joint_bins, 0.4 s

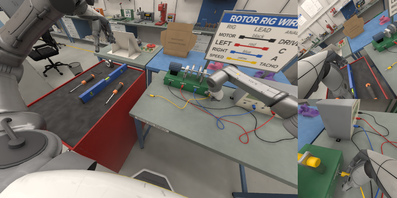R joints 64 47 -59 78 -131 90 -23, 741 -259 43, 52 22 -82, -20 -90 -38, 0, tips 18 39 122, 20 61 123, 7 48 68, -11 46 60. L joints 58 79 -17 124 80 -99 52, 568 363 389, 0 0 -100, -100 0 0, 104, tips 9 10 133, 25 -112 135, 6 -113 135, -11 -113 131. Torso joints 729. Base. Camera 131 24 566, 65 19 -74, 28 -96 0

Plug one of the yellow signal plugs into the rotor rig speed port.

128 124 132 118 125 127 121 0 128 128 129 128 128 128 128 128 128 128 128 128 129 127 127 127 128 128 127 255 128 128 128 128 128 128 128 128 128 128 128 128 127 128 128 128
